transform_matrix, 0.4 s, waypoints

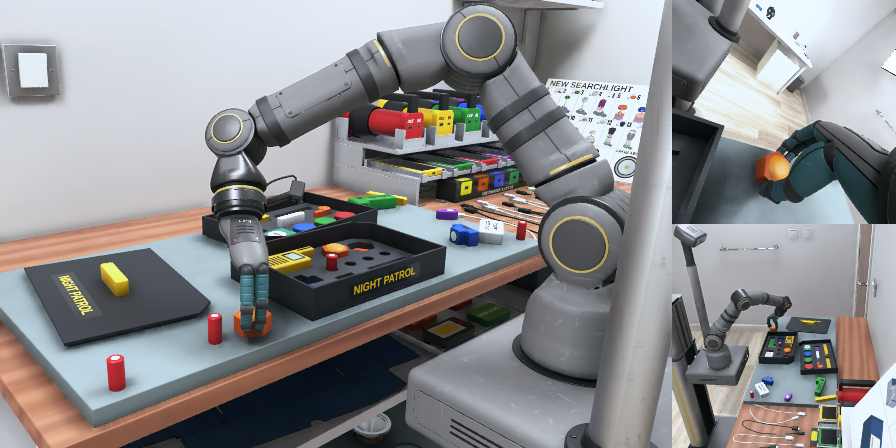R 310 310 48, 0 0 -100, -85 52 0, 37, tips 13 12 105, 18 62 106, 3 62 106. Base. Camera -234 694 360, 70 -66 -29, -68 -73 4
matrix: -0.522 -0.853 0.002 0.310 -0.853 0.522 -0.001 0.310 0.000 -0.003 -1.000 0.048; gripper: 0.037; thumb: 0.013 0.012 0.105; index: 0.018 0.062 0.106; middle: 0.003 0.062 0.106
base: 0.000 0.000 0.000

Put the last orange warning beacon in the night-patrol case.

matrix: -0.719 -0.695 0.001 0.330 -0.695 0.719 0.001 0.261 -0.002 0.000 -1.000 0.096; gripper: 0.020; thumb: 0.014 0.030 0.102; index: 0.017 0.052 0.103; middle: 0.004 0.057 0.104
